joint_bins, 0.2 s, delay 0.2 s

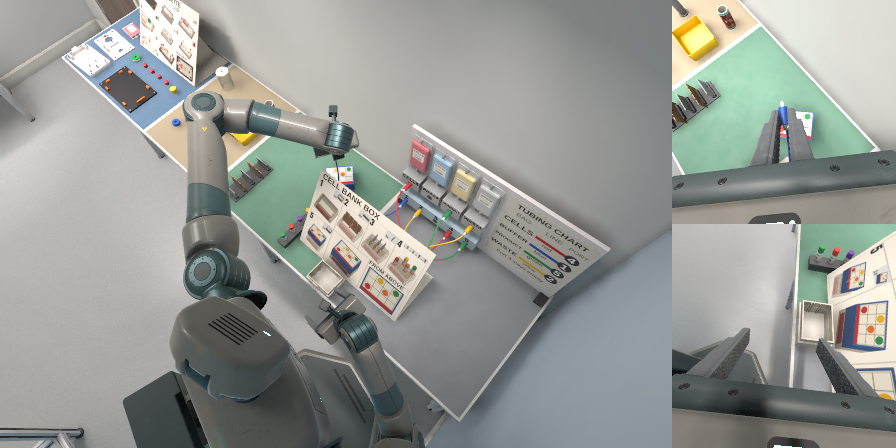R joints 21 3 -65 133 -141 97 -15, 250 183 962, -11 62 -77, 97 23 5, 104. L joints 103 73 -115 116 -120 93 119, 525 577 1063, 14 50 -85, 96 -27 -1, 12. Torso joints 823. Camera 190 -171 2148, 17 42 -89, 85 -52 -8

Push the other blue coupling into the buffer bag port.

127 129 128 127 127 127 127 208 124 111 131 132 125 114 112 0 130
